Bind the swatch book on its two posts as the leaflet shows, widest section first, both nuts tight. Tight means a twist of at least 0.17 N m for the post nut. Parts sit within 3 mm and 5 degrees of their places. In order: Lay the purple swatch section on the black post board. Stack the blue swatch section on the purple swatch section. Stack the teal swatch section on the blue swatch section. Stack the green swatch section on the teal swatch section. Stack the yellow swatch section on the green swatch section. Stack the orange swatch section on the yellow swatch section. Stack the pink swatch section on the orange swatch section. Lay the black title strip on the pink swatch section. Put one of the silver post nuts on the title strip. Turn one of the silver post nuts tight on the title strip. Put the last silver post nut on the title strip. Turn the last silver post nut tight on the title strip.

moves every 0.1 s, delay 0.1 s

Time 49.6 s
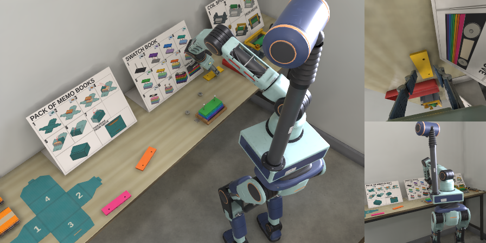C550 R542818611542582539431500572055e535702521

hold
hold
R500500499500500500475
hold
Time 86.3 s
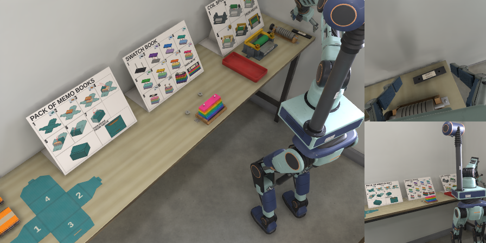C550 R684809702536583543571506430138e662708594

R503504505501495493500
R501501503501498497500
R500500501
hold
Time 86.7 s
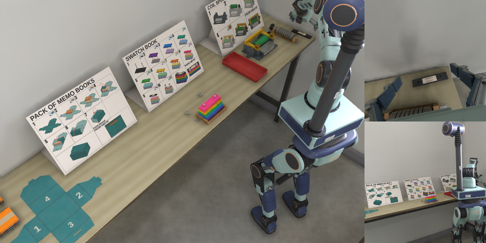C550 R685810704539579547577500436138e659710595

hold
R501502500
R501505499
R501511498
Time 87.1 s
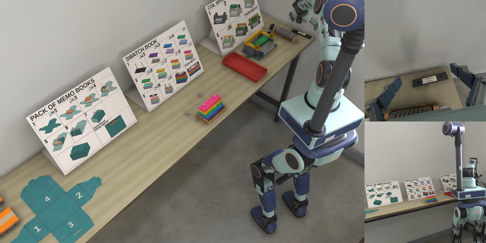C550 R686811704539579547577500436138e659710595

R501517498
R501521498
R500521499
R499517499
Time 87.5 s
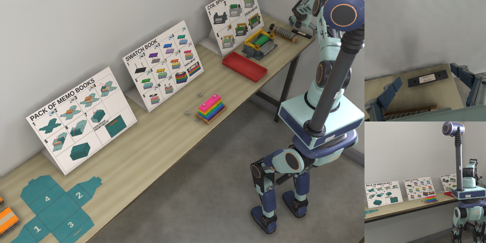C550 R686818703539579547577500436138e658714596

R500513499
R500507500
R500504500
hold
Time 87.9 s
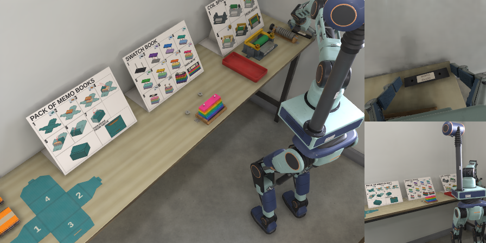C550 R686823703539579547577500436138e658718597

hold
R499500500500501500477
hold
R500500500
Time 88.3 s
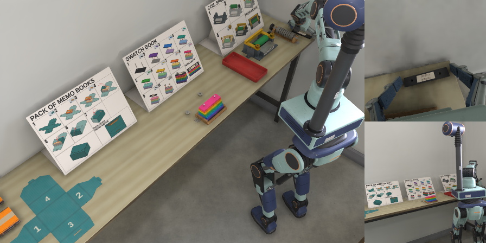C550 R686823703540579547576500435132e657718597

hold
hold
hold
R500495499
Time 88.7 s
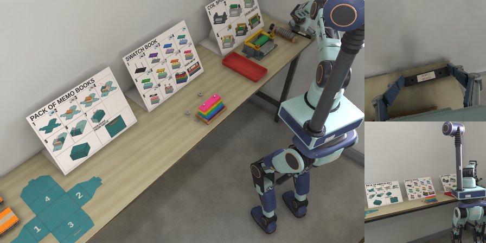C550 R686823703540579547576500435126e657718597

R499488498500500502500
R496477495501500505500
R493467491502500508500
R488458484502501512500
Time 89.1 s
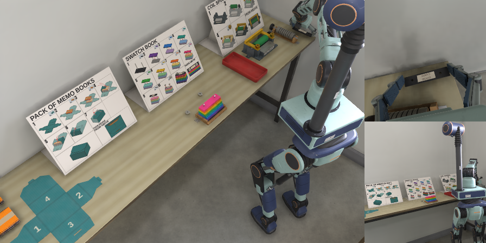C550 R685816701536580548576505435126e658712596

R482455478502503514500
R473460470503505516500
R464470463503506517500
R460481459503507516500
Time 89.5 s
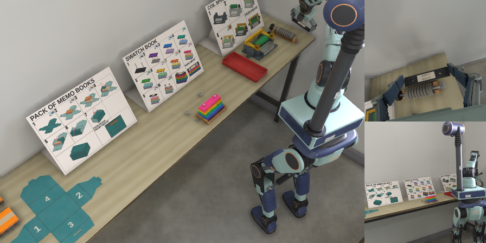C550 R674798689519583552568527431126e663685583

R457488457502508516500
R457494457501508515500
R455497456501509515500
R456499456500509514500
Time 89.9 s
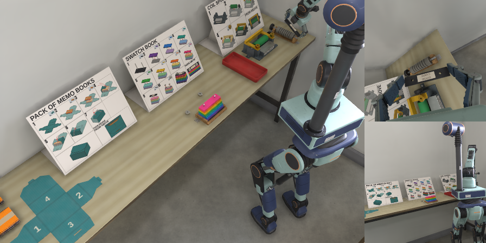C550 R658793672508584554553542426126e656673574

R455499455499509513500
R456500456498508513500
R456500456497509513500
R456500456497509513500
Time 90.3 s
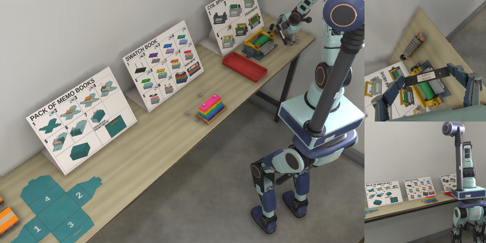C550 R639792654499585553533550420126e643664564

R455500456496509512500
R455501456495509511500
R455501456494509511500
R456501458493509510500
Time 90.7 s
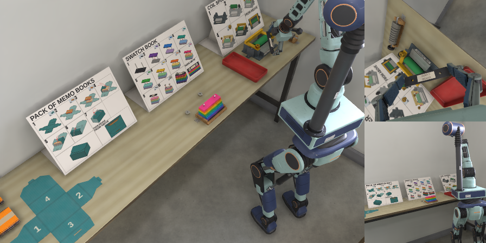C550 R620792635491586550512551415126e634658553

R455501457492510509500
R454501456491510508500
R456501457491510507500
R458502457490510506500
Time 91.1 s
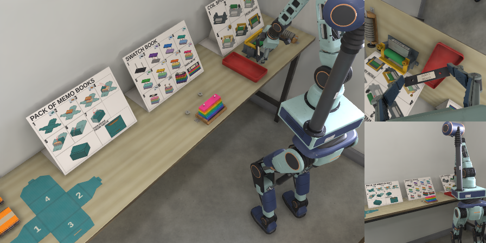C550 R601792616487590542492541409126e628655544

R457502455489510506500
R457502455488510504500
R459502455487511503500
R460502454487511502500
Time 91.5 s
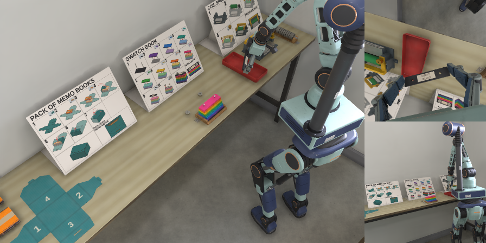C550 R582793597486595529474525407126e622654536

R461502454487511500500
R462502451486512497500
R464503451485512495500
R464503450484512492500
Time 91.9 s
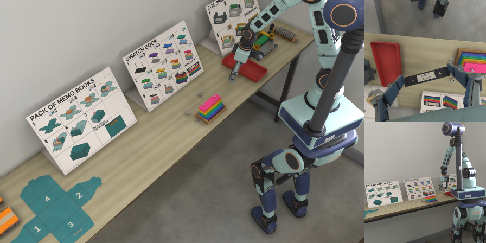C550 R566794576492599513457508410126e615655532

R466503452483511488500
R467503453481511483500
R469503454480511479500
R473503460481509477500
